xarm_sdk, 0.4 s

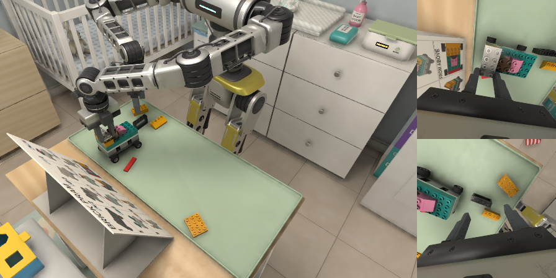R 350 -105 113, 0 0 -100, -72 -69 0, 76. L 537 -23 124, 0 0 -100, -100 -4 0, 31. Base. Camera 789 657 787, -52 -48 -71, -71 71 4
right.set_servo_cartesian([350.2, -104.7, 112.9, 179.9, -0.1, -46.4])
right.set_gripper_position(584)
left.set_servo_cartesian([537.2, -23.1, 123.7, -179.9, -0.2, -87.8])
left.set_gripper_position(238)
base.move(0.0, 0.0, 0.0)

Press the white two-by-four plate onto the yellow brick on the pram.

left.set_servo_cartesian([536.7, -22.8, 119.1, -179.9, -0.2, -87.8])
left.set_gripper_position(160)
base.move(-0.1, 0.1, 0.0)
